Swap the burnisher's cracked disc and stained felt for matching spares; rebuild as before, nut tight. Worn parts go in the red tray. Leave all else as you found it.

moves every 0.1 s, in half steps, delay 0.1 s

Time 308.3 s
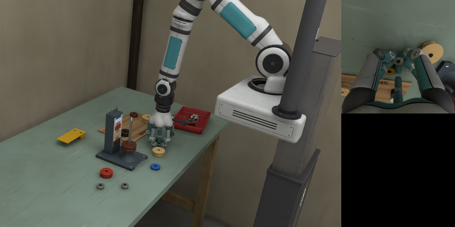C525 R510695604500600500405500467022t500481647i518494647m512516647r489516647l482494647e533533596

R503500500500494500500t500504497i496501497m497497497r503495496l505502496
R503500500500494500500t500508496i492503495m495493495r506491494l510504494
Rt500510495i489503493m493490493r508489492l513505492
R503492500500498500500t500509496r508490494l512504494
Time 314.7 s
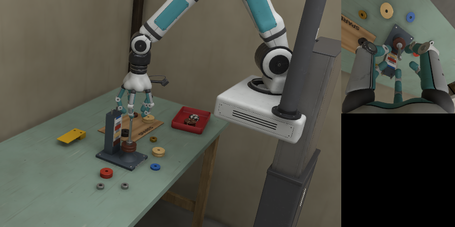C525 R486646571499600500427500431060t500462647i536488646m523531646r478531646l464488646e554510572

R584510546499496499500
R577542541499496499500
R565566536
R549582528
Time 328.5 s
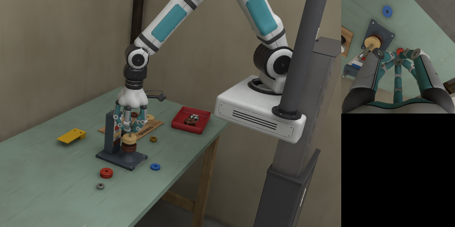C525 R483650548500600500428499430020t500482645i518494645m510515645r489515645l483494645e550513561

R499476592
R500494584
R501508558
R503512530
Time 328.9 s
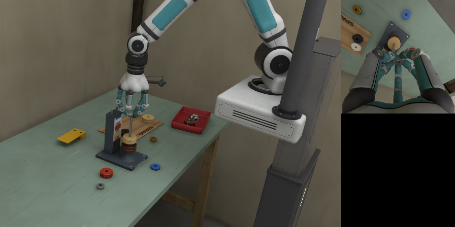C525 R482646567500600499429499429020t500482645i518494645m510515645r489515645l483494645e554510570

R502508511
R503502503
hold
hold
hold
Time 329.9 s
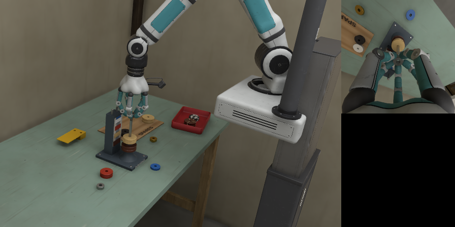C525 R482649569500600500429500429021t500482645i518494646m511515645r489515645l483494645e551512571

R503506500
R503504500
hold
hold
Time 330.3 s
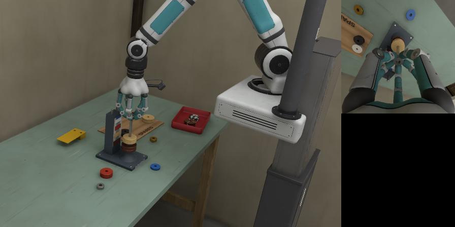C525 R482651569500600500429500429021t500482645i518494646m511515645r489515645l483495645e550512571

R501510501
R501524501i491503495m495492495r503494497
R504544502
R504560502
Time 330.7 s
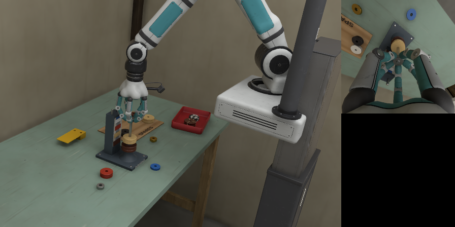C525 R482655569500600500429500429021t500482645i518494646m511515645r489515645l483495645e549514571

R503562500
R503554500
R503538500
R503520500
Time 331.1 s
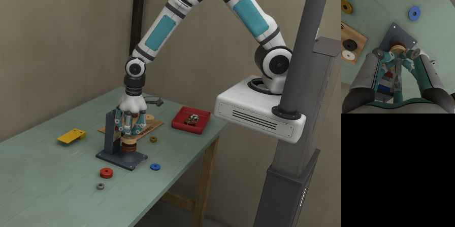C525 R482668569500600500429500429021t500482645i518494645m511515645r489515645l482494645e540520571

R503506500
hold
hold
R503498500500502500500t500503499i496502498m498496498r501497499l504501498
R503498500500504500500t500501500i499500500m500499500r500499500l501500500
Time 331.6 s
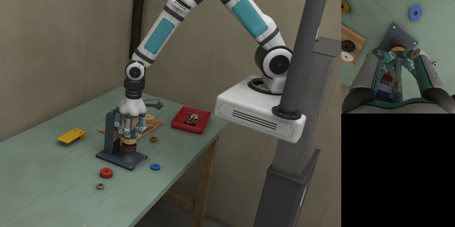C525 R482670569500600500429500429021t500482645i518494645m511515645r489515645l482494645e539522571

R503498500500504500500t500499500i501500500m500501500r500501500l499500500
R503496500500504500500m500501500r500501500
R504488502500504500500t500499499i501500499m501501499r499501499l499500499
R504476502t500499500i501499500l499500500
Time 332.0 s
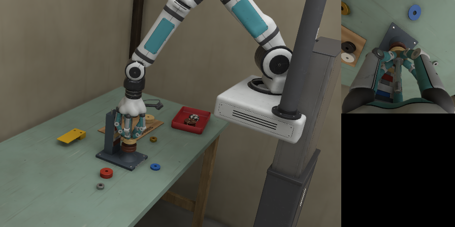C525 R482670569500600500427500431023t500480646i519493646m511516646r488516646l481494646e539522571

R501454501t500495500i505498500m503504500r497504500l495498500
R501432501t500491501i509497501m506507501r495507501l491497501
R503414500t500488501i512497501m508510501r493510501l488496501
R502408496t500488501i512497501m508510501r493510501l488496501
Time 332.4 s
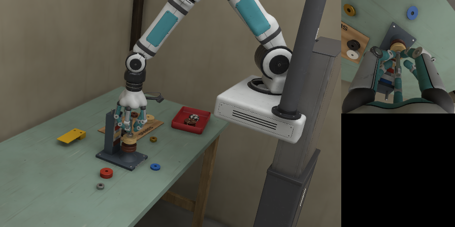C525 R482660569500600500427500432032t500476646i523492646m514519646r486519646l477493646e544517571

R489424472500498500500
R473448446500496500500
R462480424500494500500t500498500m501502500
R458510417500494500500r499501500
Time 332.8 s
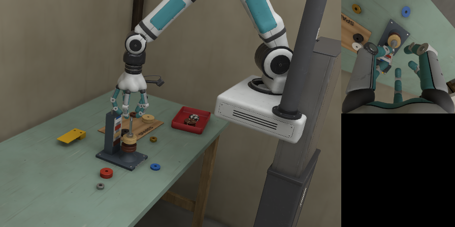C525 R479644563500600500427500431055t500464647i534489647m521529647r479528647l466489647e552511569

R463542426
R469566439
R478584455
R486592467
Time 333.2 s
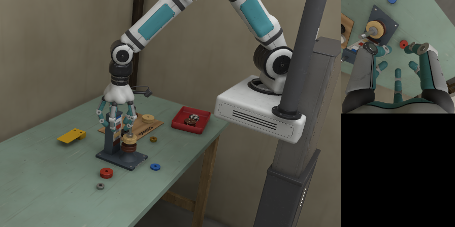C525 R470653546500600501429501429057t500463647i535489647m521529646r478529647l465489647e543519561

R491596475
R494596484
R498590491
R500578497
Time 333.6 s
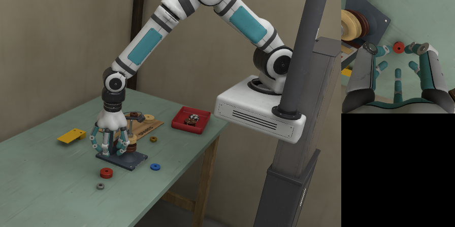C525 R467674540500600500429501429057t500463647i535489647m521529646r478529647l465489647e531533556

R503556500
R503532500
R503514500
hold
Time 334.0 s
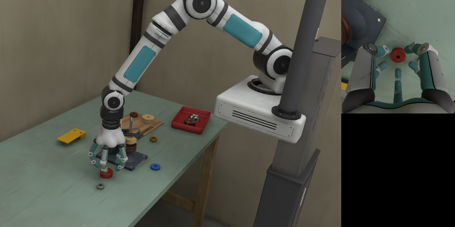C525 R467687540500600500429500429057t500463647i535489647m521529646r478529647l465489647e526542554

hold
hold
hold
R497512500t500501500i498500500r501499500l501500500
R493528501t500505498i493502498m496495498r504495498l507502498
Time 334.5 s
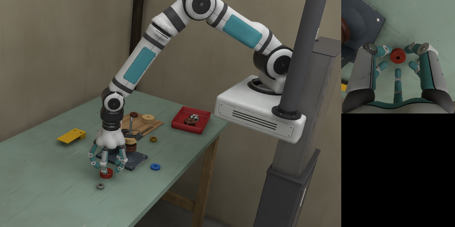C525 R467688540500600500429500429057t500463647i535489647m521529646r478529647l465489647e525542554

R496532501t500502500i498500500m499499500r501499500l502501500
R500526500t500503499i496501499m498497499r503497499l504501499
R501512499t500507498i490503497m494492497r506492497l509503497
R503502500t500499501i502500501m500500501r499501501l499500501
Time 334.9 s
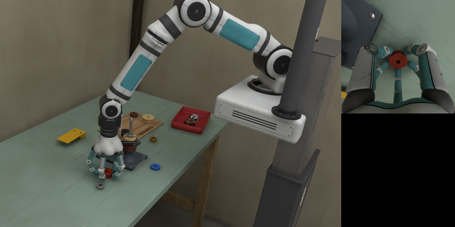C525 R466695540500600500429500429050t500467646i531490646m520527646r481527646l469490646e523548554

Rt500498501l497499501
Rt500496502m503505503l495498502
Rt500501501i499500501m500500501r500500501l501500501
R503498500500502500500t500505500i495502500m497496500r504495500l504502500
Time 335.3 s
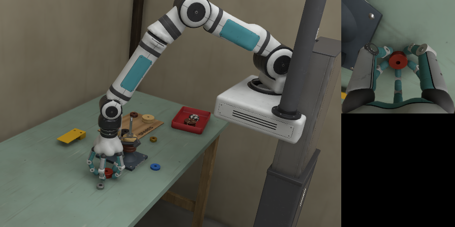C525 R466695540500600500429500429051t500466647i532490647m520527647r480527647l468489647e522548554

R503498500500504500500t500506500i494502500l506502500
R503498500500504500500t500506499i494502499m497495499r504495499l506502499
R501498501500506500500t500501500i494502500m497495500r501499500l506502500
R501498501500506500500t500503499i495502498m497496498r503495498l505501498
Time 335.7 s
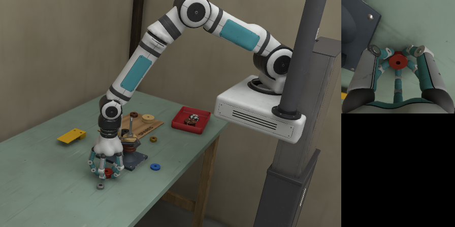C525 R466695540500600500427500431042t500471647i528491647m517524647r483524647l472491647e522548554

R503498500500506500500t500506497i490503495m494492496r506491496l509503496
R503498500t500507497m494492495r506491495l510503495
R503494500500504500500t500507497
R501478501r506492496
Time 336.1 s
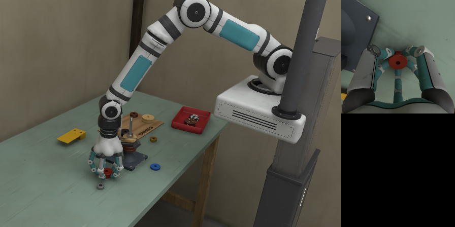C525 R466695540500600500425500434040t500471647i527492647m516523646r483523647l473491647e522548554

R501460501
R504436502
R505414503
R505400506
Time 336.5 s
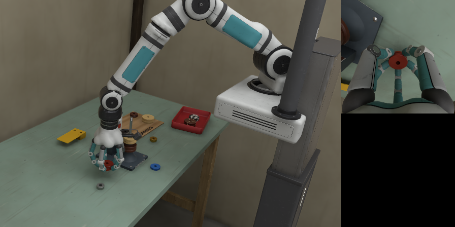C525 R466684540500600500424500435040t500471647i527492647m516523646r483523646l473491647e525542555

R508396512500498500500
R512396519
R517400525500496500500
R524406535500494500500
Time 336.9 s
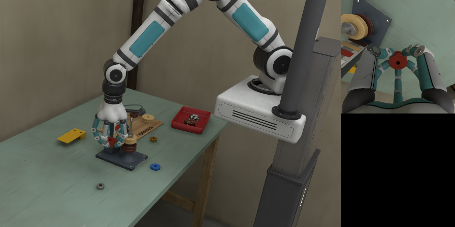C525 R467662543499600500425500434040t500471647i527492647m516523646r483523646l473491647e535527558

R531416550500492500500
R539438567500492497500
R547462579500494497500
R547484579
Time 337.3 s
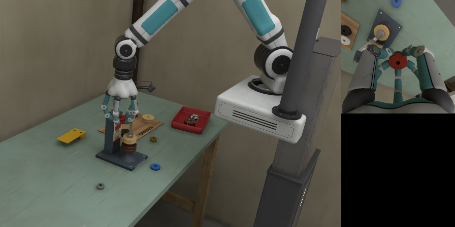C525 R474647555500600500429500430040t500471647i527492647m516523646r483523646l473491647e547515565

R541498570
R530508548
R517512525
R508508509
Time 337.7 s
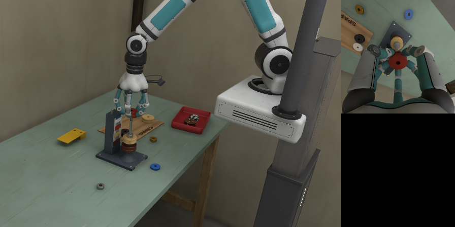C525 R482647568500600499429500429040t500471647i527492647m516523646r483523646l473491647e553511571

hold
R503498503501500501500
hold
R503498500
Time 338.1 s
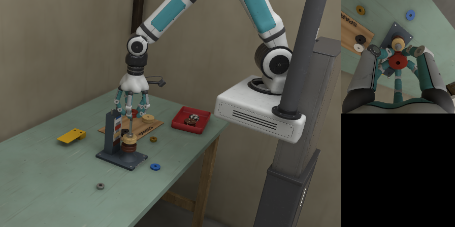C525 R482648569500600500429500429040t500471647i527492647m516523646r483523646l473491647e552511572

hold
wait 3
R503502500
R503506500
R503506500
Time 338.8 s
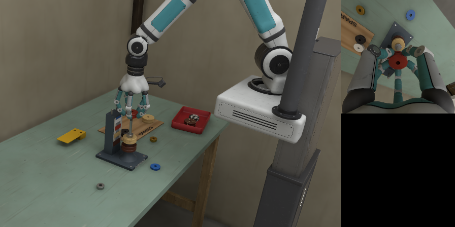C525 R482648569500600500429500429040t500471647i527492647m516523646r483523646l473491647e552511571

R503506500
R503506500
hold
R503500500
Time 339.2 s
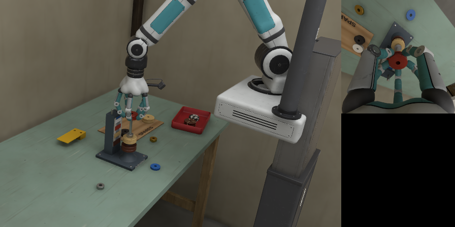C525 R482650569500600500429500429040t500471647i527492647m516523646r483523646l473491647e551512571

Ri491502496m496493497r505493497l510504495
hold
hold
R501508501
R501520501
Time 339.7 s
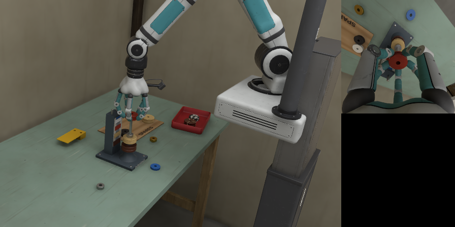C525 R482650569500600500429500429040t500472646i527491647m517523646r484523646l473492646e551512571

R503538500
R503552500
R503554500
R503544500m494493497l510502496
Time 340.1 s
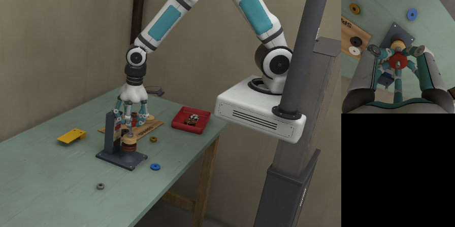C525 R482659569500600500429500429040t500472646i527491647m517523646r484523646l473492646e545516571

R503530500
R504516502
R503506500
R503500500
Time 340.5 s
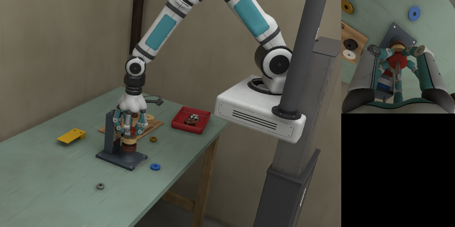C525 R482666569500600500429500429040t500472646i527491647m517523647r484523646l473491646e541520571

hold
hold
R503498500500502500500t500503498i495501498m497497498r502496498l505501498
R503498500500504500500t500499500i499500500m500499500r500499500l501500500
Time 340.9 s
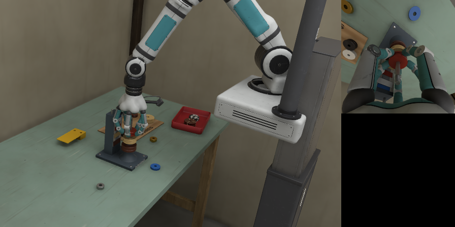C525 R482666569500600500429500429040t500471646i527491646m517523647r484523646l473491646e541520571

R501498501500506500500i501500500m500501500r500501500l499500500
Rm501501500r500501500
R504490502500502500500t500499500i501500500r499501500l499500500
R504480502i501500500m501501500r499501500
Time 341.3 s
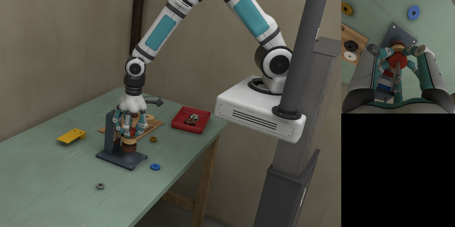C525 R482666569500600500427500432044t500470647i529491647m518524647r483524647l472491647e540520571

R503462500t500496500i504499500m502503500r497503500l497499500
R501444501t500497500i503499500
R503428500t500498500
R502420496
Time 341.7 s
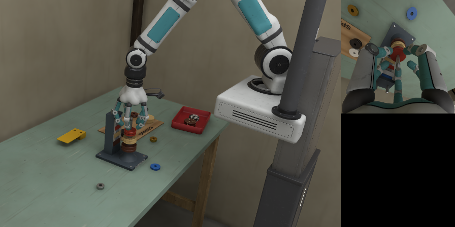C525 R482657569500600500427500432050t500466647i531490647m519527647r481527647l469490647e545516571

R492430473
R480450445500496500500
R472482423500494500500l499500500
R471514416
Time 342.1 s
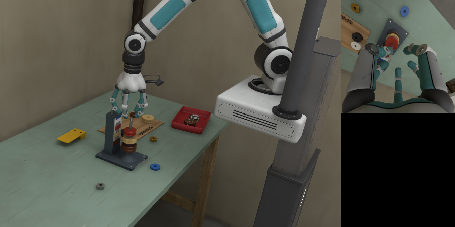C525 R479644560500600501428500430051t500466647i532490647m520527647r480527647l469490647e553511569

R473542419499496499500
R476558428
R477568435
R479572438
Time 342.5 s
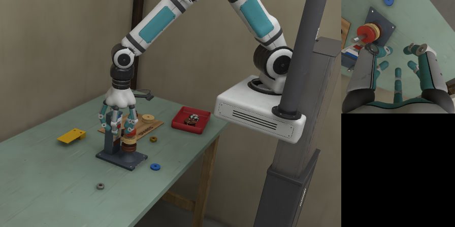C525 R472656541501600501430501429051t500466647i532490647m520527647r480527647l468490647e541521559

R479572438
R479572438
R479572438
R481572442
